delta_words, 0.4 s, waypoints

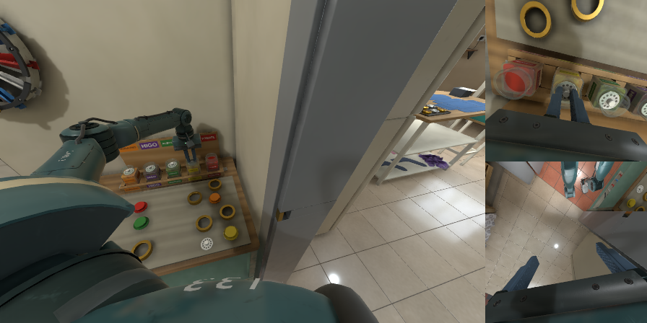R 354 101 86, 0 100 0, -88 0 48, 110. L -235 479 581, -1 100 -1, -97 -1 -24, 16. Base. Head 29 40. Camera 1392, 0 64 76, 100 0 0

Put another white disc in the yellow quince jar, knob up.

R right 0 L right 2 up 37 near 5 tipaway 0 B499500500
